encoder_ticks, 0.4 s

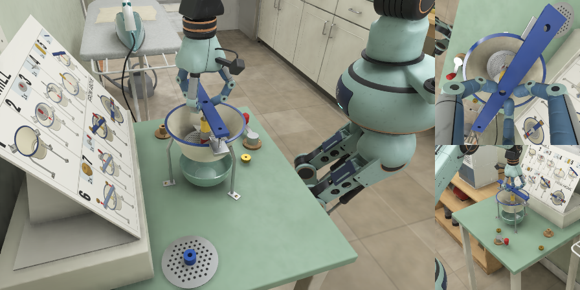R joints -38 42 69 -6 63 18, 472 380 948, -1 0 -100, 92 39 -1, 25, tips 0 -26 133, 14 11 130, -14 11 131. Torso joints 266. Camera 392 900 1263, 7 -78 -62, -99 -10 2
1613,2528,2835,1983,2760,2251,25,0,-26,133,14,11,130,-14,11,131,266

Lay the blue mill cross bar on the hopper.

1612,2532,2835,1982,2756,2253,11,0,-12,125,15,-1,126,-14,0,127,266
